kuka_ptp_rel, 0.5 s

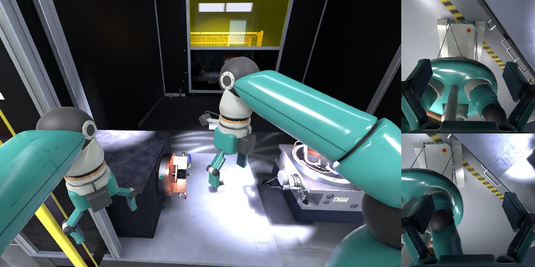R joints -6 -8 83 -21 106 1, 311 -325 434, 0 0 -100, -1 -100 0, 93. L joints -45 39 55 -14 100 44, 434 -64 373, 0 0 -100, 0 -100 0, 96. Torso joints 502. Camera 127 -61 726, 64 -59 -49, -68 -74 0

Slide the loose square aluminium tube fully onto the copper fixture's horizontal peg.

R: PTP_REL {A1 15.47, A2 6.93, A3 1.98, A4 0.55, A5 -15.21, A6 -4.65}
R: GRIP(89.0)
L: PTP_REL {A1 0.00, A2 -0.11, A3 0.15, A4 0.00, A5 -0.06, A6 0.01}
